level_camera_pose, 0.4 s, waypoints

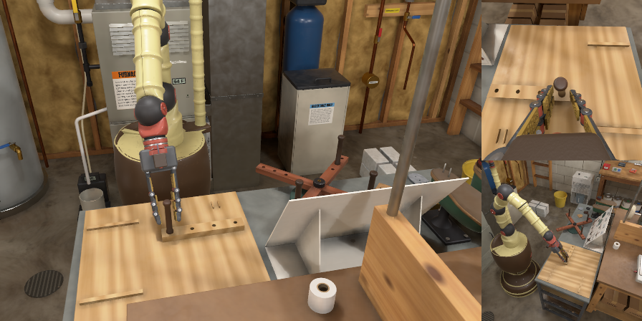R -186 720 904, 17 85 -49, -95 0 -32, 36. Base. Camera 793, 1 52 85, 100 -1 0
R453680476517585451405500468036 B500500500

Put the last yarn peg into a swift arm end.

R454680473517585450405500468036
